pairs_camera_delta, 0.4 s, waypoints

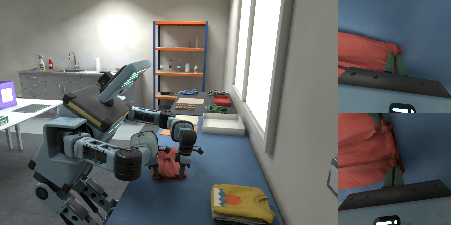R -60 318 1253, 22 94 28, 8 27 -96, 4. L 59 317 1262, -15 96 25, 9 27 -96, 7. Base. Camera 662, 2 -96 -27

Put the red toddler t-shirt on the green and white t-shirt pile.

R: position x=+0 y=-11 z=+1 rotation rx=+0.0 ry=-0.1 rz=+0.4 grip=-4 | L: position x=+0 y=-11 z=+2 rotation rx=+0.4 ry=-0.6 rz=-0.2 grip=-1 | base forward=+0 left=+0 turn_left=+0.0
